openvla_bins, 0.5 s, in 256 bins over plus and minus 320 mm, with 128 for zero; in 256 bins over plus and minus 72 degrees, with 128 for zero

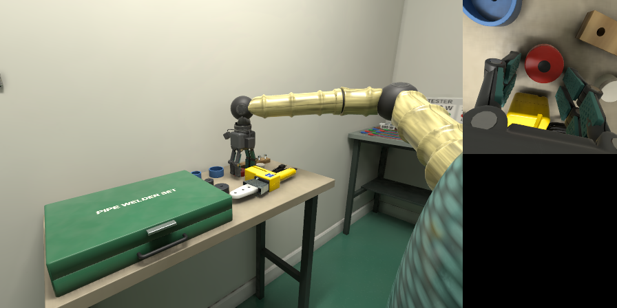R 45 59 917, 2 96 28, 79 -18 58, 62. Base. Camera 1142, -2 -96 -28

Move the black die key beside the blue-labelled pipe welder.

120 110 120 128 142 132 115 128 128 128
